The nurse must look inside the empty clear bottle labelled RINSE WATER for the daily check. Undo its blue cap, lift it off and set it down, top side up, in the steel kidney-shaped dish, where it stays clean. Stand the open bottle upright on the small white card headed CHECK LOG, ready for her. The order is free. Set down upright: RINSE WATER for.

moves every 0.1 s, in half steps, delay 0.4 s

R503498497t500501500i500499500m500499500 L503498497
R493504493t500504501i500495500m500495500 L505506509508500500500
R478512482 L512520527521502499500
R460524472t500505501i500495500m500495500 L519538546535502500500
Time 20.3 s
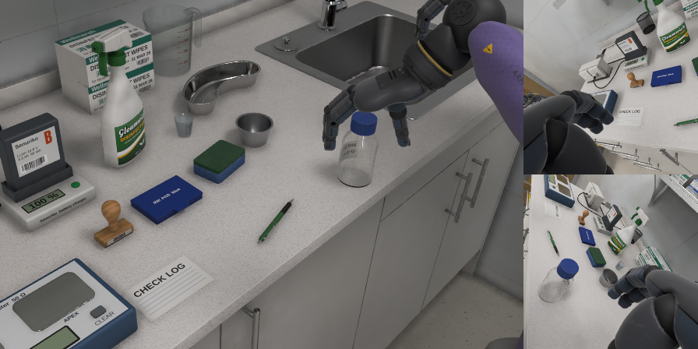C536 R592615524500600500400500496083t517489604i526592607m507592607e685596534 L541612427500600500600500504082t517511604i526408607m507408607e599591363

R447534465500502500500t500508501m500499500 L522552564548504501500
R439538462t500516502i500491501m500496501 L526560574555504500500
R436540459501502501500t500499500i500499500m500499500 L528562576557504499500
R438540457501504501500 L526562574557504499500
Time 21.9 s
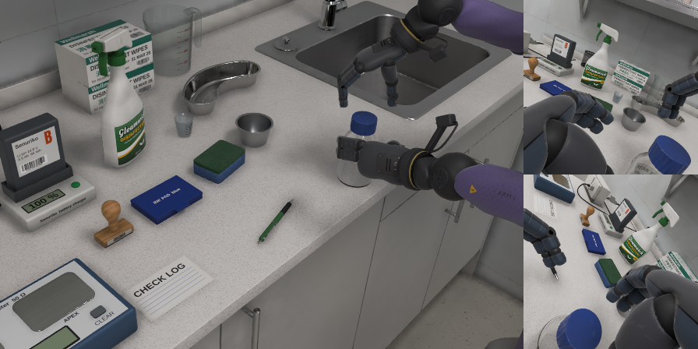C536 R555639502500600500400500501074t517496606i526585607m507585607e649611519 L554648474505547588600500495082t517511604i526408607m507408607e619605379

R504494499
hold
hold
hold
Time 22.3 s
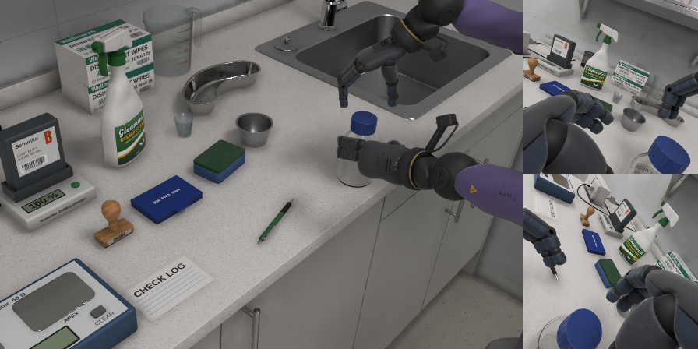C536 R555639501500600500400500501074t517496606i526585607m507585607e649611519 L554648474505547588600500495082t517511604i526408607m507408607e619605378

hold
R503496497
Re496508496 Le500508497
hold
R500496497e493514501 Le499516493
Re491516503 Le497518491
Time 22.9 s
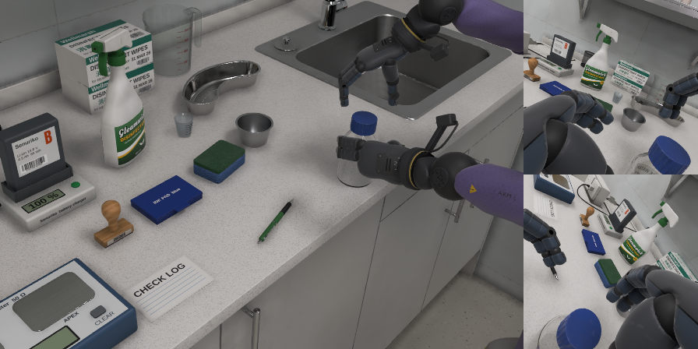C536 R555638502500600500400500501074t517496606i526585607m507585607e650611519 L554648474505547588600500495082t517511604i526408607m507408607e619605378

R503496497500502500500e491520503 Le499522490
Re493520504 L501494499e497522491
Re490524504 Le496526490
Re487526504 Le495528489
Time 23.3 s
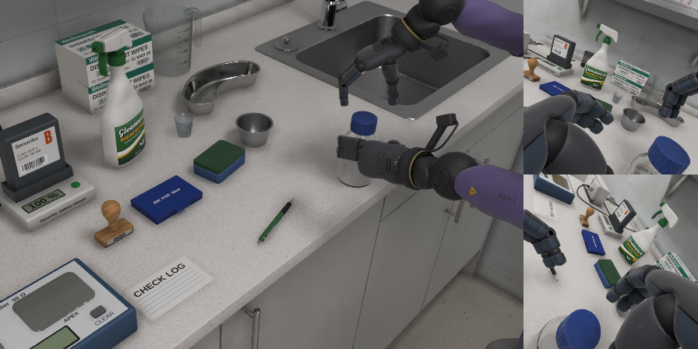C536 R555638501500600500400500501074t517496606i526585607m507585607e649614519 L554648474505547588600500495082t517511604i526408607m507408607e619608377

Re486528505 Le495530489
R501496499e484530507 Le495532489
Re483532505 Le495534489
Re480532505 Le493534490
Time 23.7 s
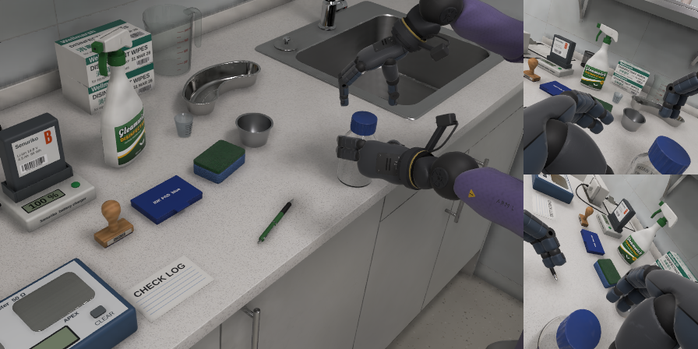C536 R555638501500600500400500502074t517496606i526585607m507585607e647620520 L554648474505547588600500495082t517511604i526408607m507408607e618614375

Re480534505 Le492536491
Re477536505 Le490536490
Re474536505 Le489536491
Re474534505 Le490536493
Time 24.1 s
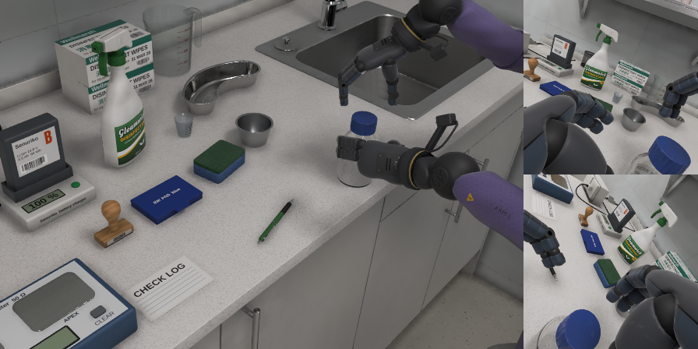C536 R555638501500600500400500502074t517496606i526585607m507585607e643626521 L554648474504547588600500495082t517511604i526408607m507408607e617622373

Re473532503 Le490536495
Re472532505 Le490534495
Re472532505 Le487534495
R501496499e470532503 Le487534495
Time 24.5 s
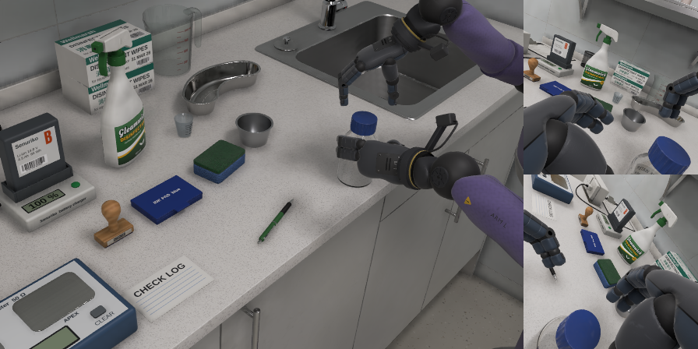C536 R555638501500600500400500502074t517496606i526585607m507585607e638634522 L554648474504547588600500495082t517511604i526408607m507408607e616630371

Re469530502 Le487534498
Re467530503 Le487534498
Re467530503 Le486534500
Re466528502 Le486534500
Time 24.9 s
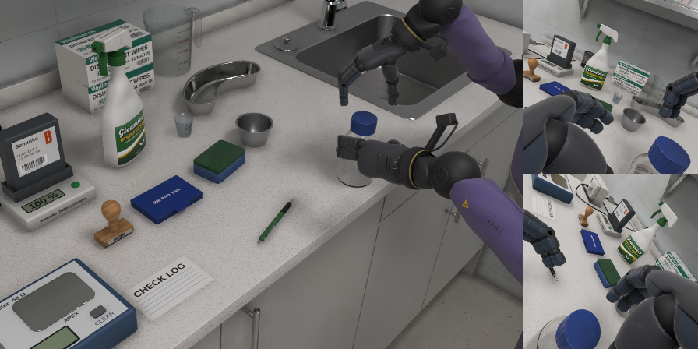C536 R555638501500600500400500502074t517496606i526585607m507585607e632641523 L554648474504547588600500495082t517511604i526408607m507408607e613638370

R501498499e466526502 Le484532501
Re466524508 Le484532501
Re467516520 Le484532501
Re469504540 Le484532504
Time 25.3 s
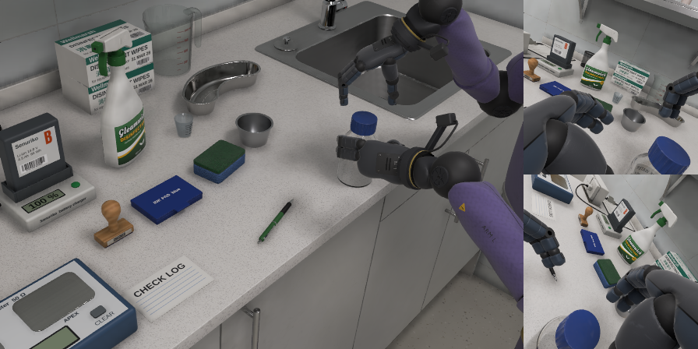C536 R555638501500600500400500501074t517496606i526585607m507585607e625648524 L554648474504547588600500495082t517511604i526408607m507408607e611645370

Re473494553 Le484532504
Re475490552 Le483530505
R503498497e476492545 Le482530504
R503500497e475494537 L503498497e480530505
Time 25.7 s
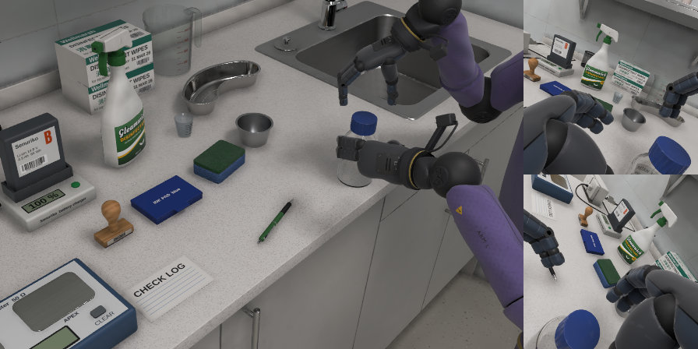C536 R555638501500600500400500501074t517496606i526585607m507585607e618651529 L554648474504547588600500495082t517511604i526408607m507408607e608652370

Re477496530 Le483528505
Re481494524 Le486522505
Re485494519 Le489516505
Re488494517 Le490514504
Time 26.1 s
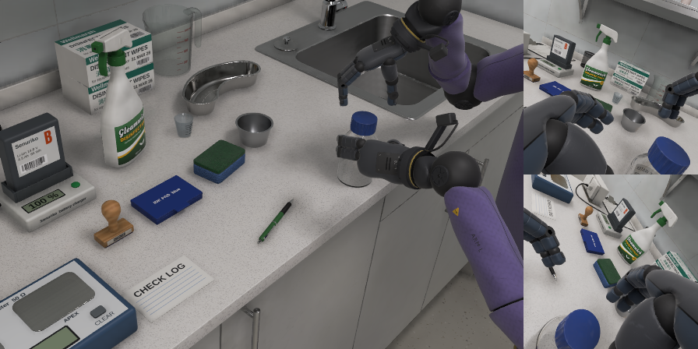C536 R555638501500600500400500501074t517496606i526585607m507585607e613649539 L554648474504547588600500495082t517511604i526408607m507408607e604659371

Re491496514 Le490512504
R501500499e491498511 Le491512503
Re494498508
hold
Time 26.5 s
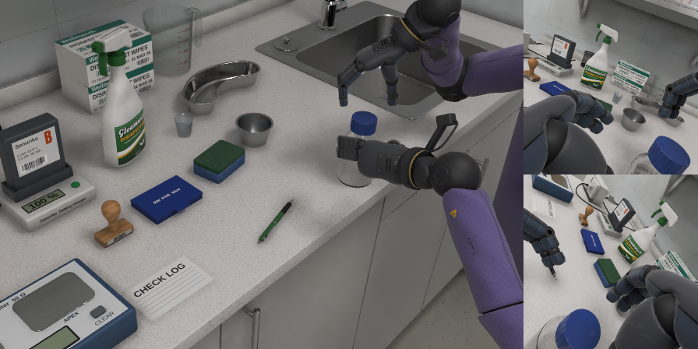C536 R555638501500600500400500501074t517496606i526585607m507585607e609648544 L554648474504547588600500495082t517511604i526408607m507408607e601664372

L503500497
L503500497
hold
hold
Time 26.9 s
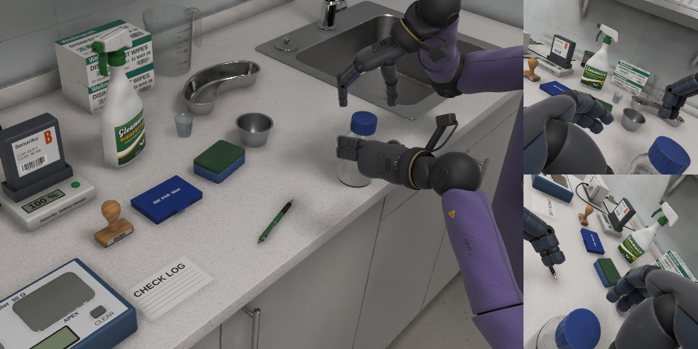C536 R555638502500600500400500501074t517496606i526585607m507585607e608647546 L554648474504547588600500495082t517511604i526408607m507408607e600666373

R502510496e504500507 L505528511500494500500e499506499
R499522493t500501500e510498513 L511558526500488500500e500506503
R497530491501500499500t500509501i500494500m500497500e516494517 L511574544500482500500e506504521
R497532491t500504500i500495500m500495500e521490519 L511572561500476500500t500499500e510498548
R500532494t500503500i500495500m500495500e523488522 L508556575500472500500t500493502i500505501m500503501e505484572
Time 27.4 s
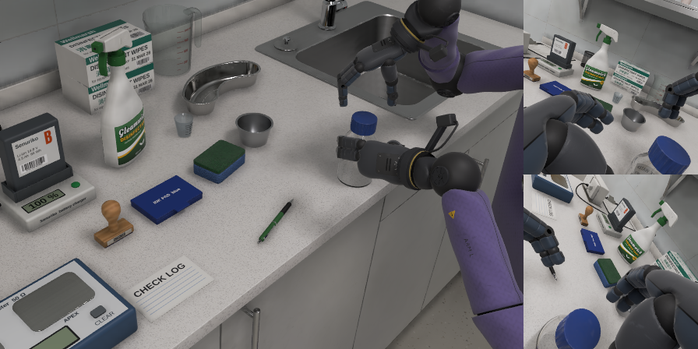C536 R555638501500600500400500501074t517496606i526585607m507585607e609647546 L554648474504547588600500496082t517511604i526408607m507408607e600666373

R503526497t500512500i500490500m500495500e523484522 L504532576500474500500t500499500i500501500m500501500e496468581
R503514497t500500499i500499500m500499500e515490513 L503510547501484501500i500501500m500501500e483462549
Rt500512500i500490500m500495500 L503502511e470464509
Rt500494499i500502500m500502500 L500498494t500501500e465466495
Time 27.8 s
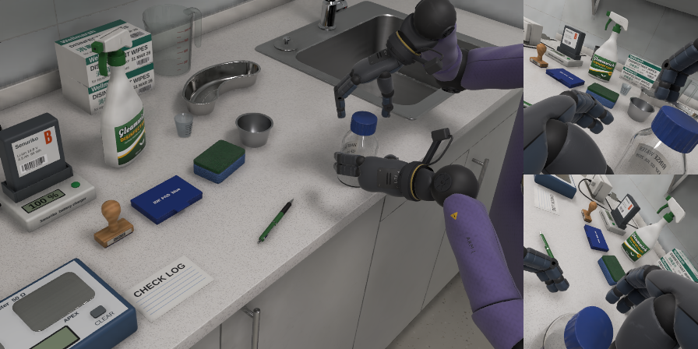C536 R554646500501600501400501501065t517501606i526581607m507581607e613645551 L556665486491547588599500511082t517510604i526408607m507408607e602665382

Le468466495
R503498500t500496500i500501500m500501500 L501498501t500496501i500501500m500501500e472464502
R503504500 L500500517500496500500t500486503i500506501m500503501e482466519
R501508499t500501500 L498500527t500497501i500504500m500504500e496478534
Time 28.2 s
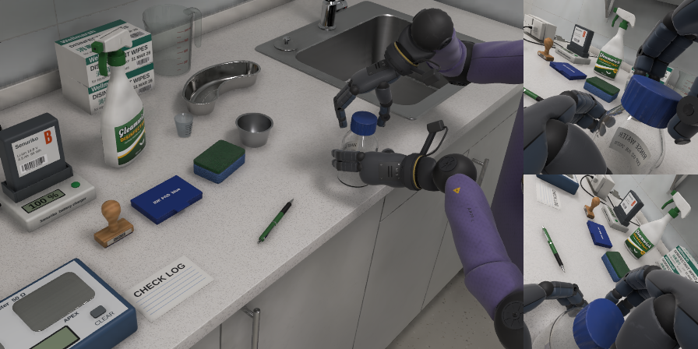C536 R554649500500600501400500501052t517508606i526575607m507575607e615644552 L555667494482547587598500521082t517509604i526410607m507410607e596658388

L500498517500498500500t500486502i500510501m500505500
L500496503t501474500i500518500m500508500
Lt501468500i500521500m500509501
Rt500507500i500493500m500493500 Lt500499500i500506500m500502500
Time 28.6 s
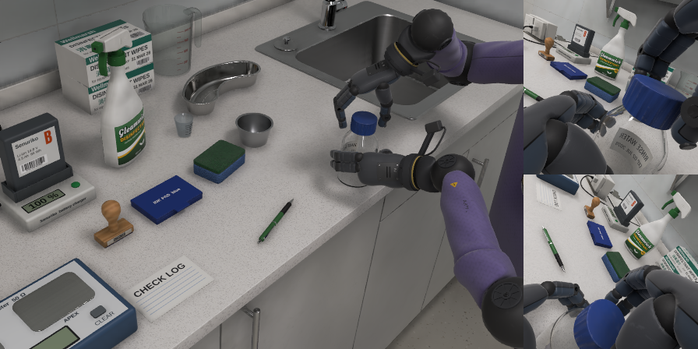C536 R554649500500600501400500501057t517504606i526577607m507577607e615645552 L555668497480546586598500522074t517502606i526412607m507412607e593651391

R504498499t500512500i500488500m500488500 Lt500480499i500521498m500511500
Rt500511500i500488500m500488500 Lt502458493i500534494m500518499
Rt500510500i500501500m500488500 Lt503451489i500536492m500519498
Rt500508499i500493498m500496499 Lt504450486i500536491m500519498
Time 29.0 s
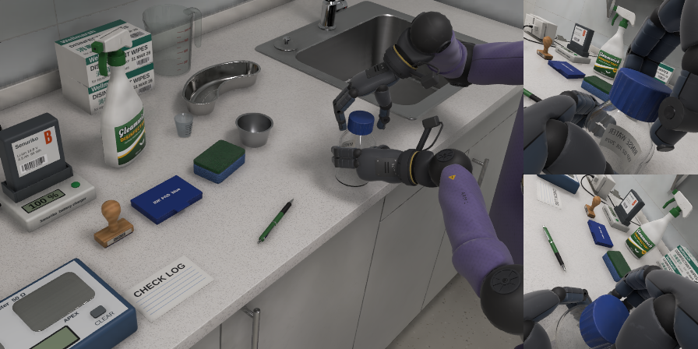C536 R554650500500600501400500501057t517504606i526576607m507576607e615645552 L554668498480547586597500523063t517495608i526416607m507416607e593651392

Rt502528493i500480493m500489497 Lt504451486m500519498
Rt505543483i500468486m500481494 Li500536491
Rt505546479i500466484m500480494
R503496497500500500500t506547478i500463483m500478493
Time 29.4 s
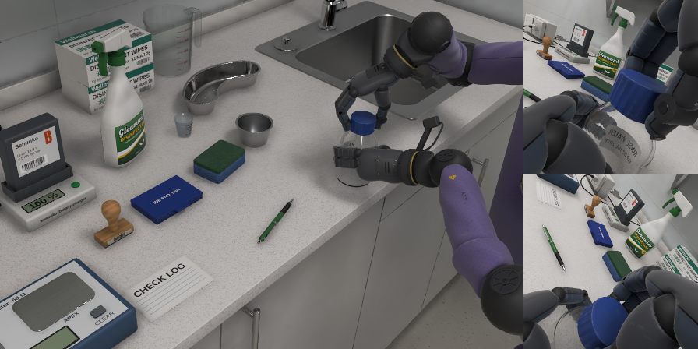C536 R554650500500600500400500501041t517512606i526569607m507569607e616645552 L555668498480547586597500522060t517495607i526419607m507419607e593651392

hold
Ri500463482
Rt508546478i500464483
hold
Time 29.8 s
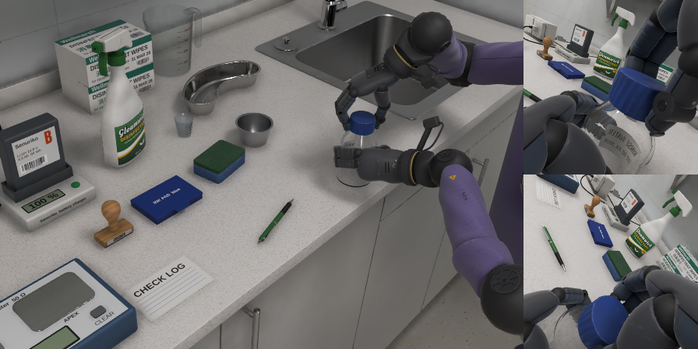C536 R554650500500600500400500502037t515515605i526568607m507568607e615645552 L554668498480547586597501523059t518495607i526420607m507420607e593651392

R504498499500494500500
R503498500500472500500
R501498501500454500500
R499498501500448500500
R500498500500448500500
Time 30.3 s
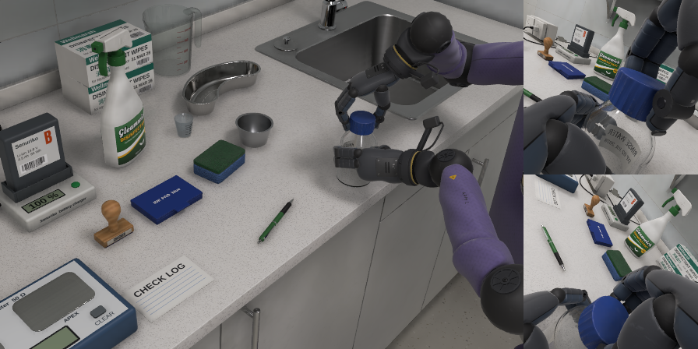C536 R554650500500600500400500501037t515516606i526568607m507568607e616645552 L554668498479547586597501523059t518495606i526420607m507420607e593651392

R500498500499452501500
R500498497499456501500 Lt500452487
R502498496500460500500
R502500496500462500500t493546478 L500498497500504497500
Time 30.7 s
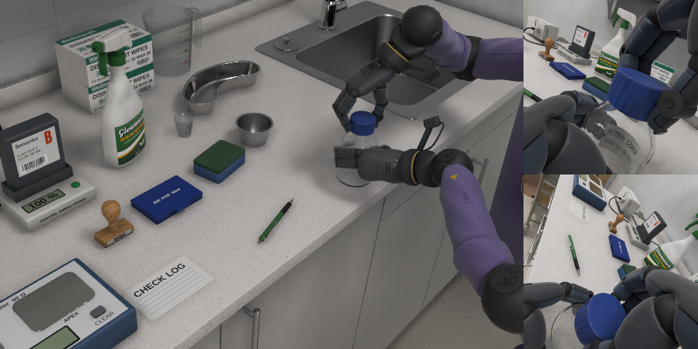C536 R553650501501600501405501469037t524515606i526568607m507568607e620642556 L554668498478547586597501524059t519495607i526420607m507420607e593651392

R503500494500460500500 L500498497
R503500494500460500500
R503500494500460500500t489545478
R504500496500458497500
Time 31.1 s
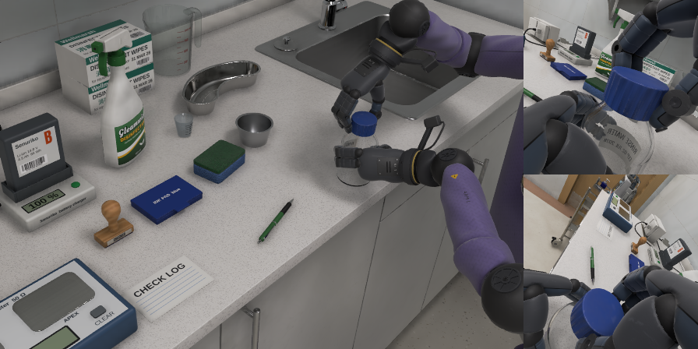C536 R552650501500600500416500445036t531516605i526567607m507567607e621641557 L555668498477547585597501525059t519495607i526420607m507420607e594651393

R504498496500456497500t486545478
R506498495500458500500 Lt498452487i500534492
R507498496500470500500
Rt488545478
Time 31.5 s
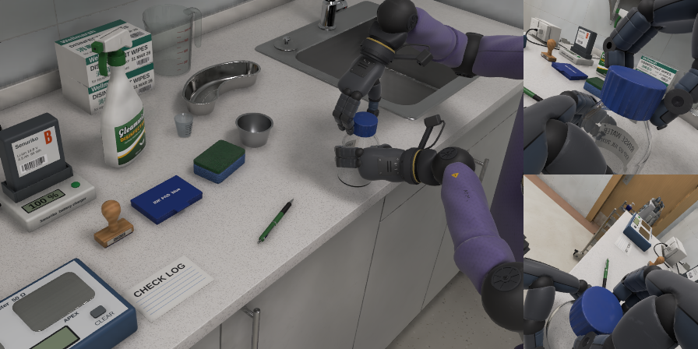C536 R551650501500600500432500427036t532516605i526568607m507568607e618641556 L555668499477547585597501526059t520495607i526421607m507421607e594651393

Rt501543479i500463482
hold
R500496506504494502500t513540482i500466484
R500496503504472502500 L500498489501508501500t498453487i500535491m501519498
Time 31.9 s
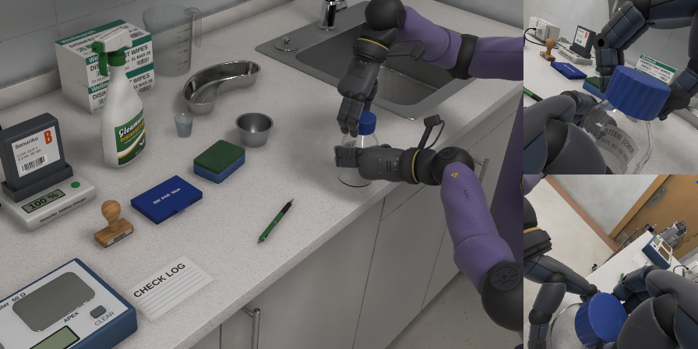C536 R552650499501600499446500416032t508519604i526567606m507567606e616642555 L555668499479547586597500524058t518494607i526420607m507420607e594651393

R501496501504448502500t516540482 L497498489501516501500
R504496499504426502500 L496498487500522500500
R504494499503410500500 L497498489500526500500
R504494499503402500500t517541481e437466474 L496498487501528499500
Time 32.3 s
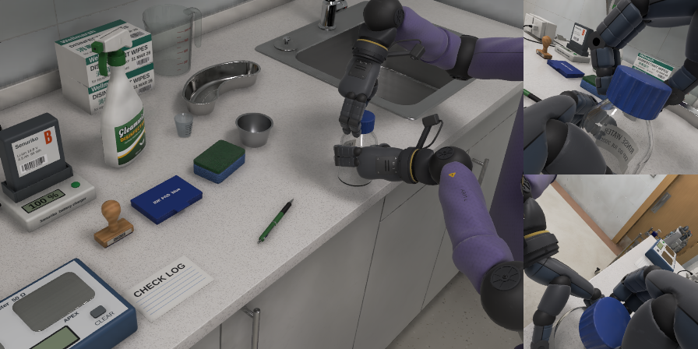C536 R552650499501600498454499411030t504520603i526566606m507566606e615642554 L555668499482547586598500521059t518494607i526420607m507420607e593651392

R503496500504400502500e442438486 L496498487501528499500
R503496503503402503500e445430486 L497498489500528500500
R503496503501406501500t519541481e448434480 L497500491499526499500
R503496503501416501500e455442479 L497500491500524497500
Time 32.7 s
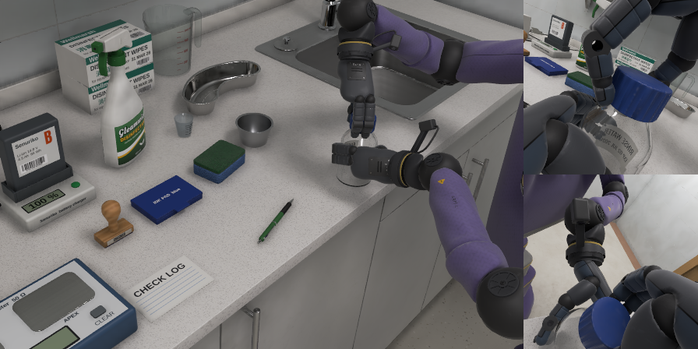C536 R552650498501600498516498401030t504520603i526566606m507566606e604640548 L555668499498547588600501502059t516494606i526420607m507420607e589648387

R503498503501426501500t520541480i500465483e465448481 L499500490500522497500
R504498502501432501500e472440485 L499500490501520499500
R504498502501432501500e474424484 L500500492501520499500e489478494
R504498502501430501500t521542479i500466483e476422481 L500500492500520500500
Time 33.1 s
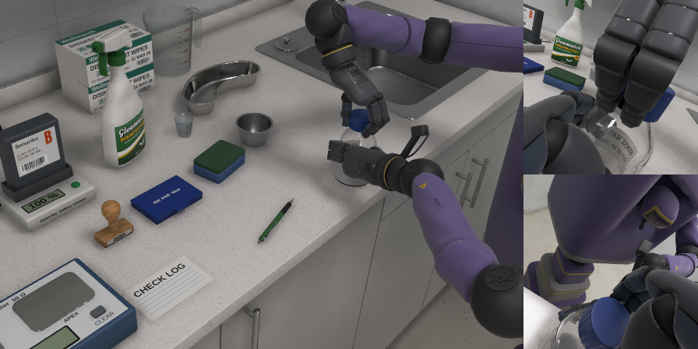C536 R552649497501600499575499434030t504519603i526565606m507565606e593626544 L554668499515547587598501482059t516494606i526420607m507420607e585642384

R504498502500426500500e475426474 L502500493500522500500
R506498503500414500500t522543479e480422470 L502500493501526499500
R504498504500406500500t514526493i500480493m500489497e483426467 L500500494501528499500
R507498504500404500500t500503500i500498500m500499500e488440470 L500498494501528501500
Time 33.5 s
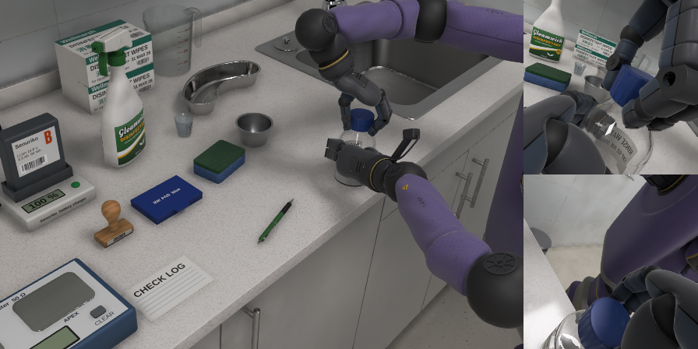C536 R553649497500600500598500480030t505519604i526565606m507565606e587611540 L554668499528547583595500468058t517494606i526419607m507419607e582636383

R507498504501410499500t498499499i500502500m500502500e495456480 L500498494501526501500
R504498504501424499500t499499499i500503500m500501500e500452483 L500498494501522501500
R504498502501446499500m500498500e502456484 L500496494500516500500
R504496499t501502500
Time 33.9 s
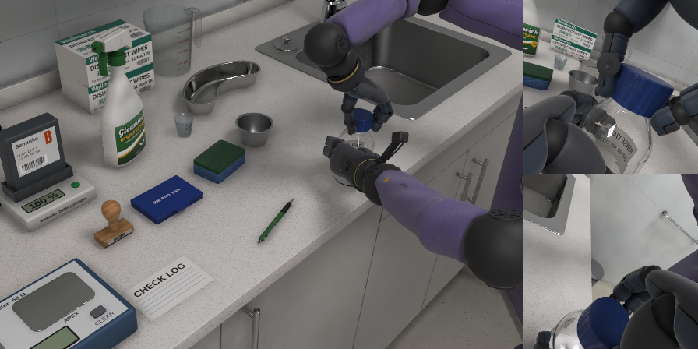C536 R554649497500600499589501545033t505517604i526565606m507565606e584596535 L554668498544547576587500450058t517493606i526419607m507419607e580621389

R503496497500494500500t513506502i500498500m500499500
Rt513517500i500490498m500495499
Rt511528495i500483495m500491498
Rt504516498i500490498m500495499
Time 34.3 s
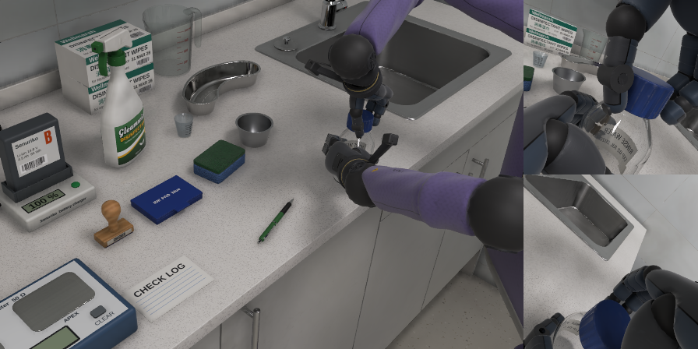C536 R554649497500600500564500576038t504513603i526567606m507567606e584588532 L554668498553547570580500440058t516493606i526419607m507419607e581616395

Rt498500499i500501500m500501500
Rt498496499i500504500m500504500
Rt499495499i500506500m500506500
Rt502492500i500509500m500509500
